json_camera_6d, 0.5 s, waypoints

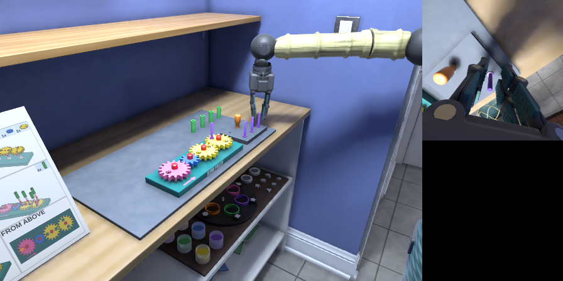R 174 -102 1123, 0 89 45, 100 1 -3, 24. Base. Camera 491, 0 -89 -45
{"arm": {"position": [0.174, -0.102, 1.123], "rotation": [0.030, -0.450, 0.892, 1.000, 0.015, -0.027], "gripper": 0.024}, "base": [0.000, 0.000, 0.000]}

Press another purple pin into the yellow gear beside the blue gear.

{"arm": {"position": [0.173, -0.107, 1.121], "rotation": [0.024, -0.450, 0.893, 1.000, 0.010, -0.022], "gripper": 0.000}, "base": [0.000, 0.000, 0.000]}
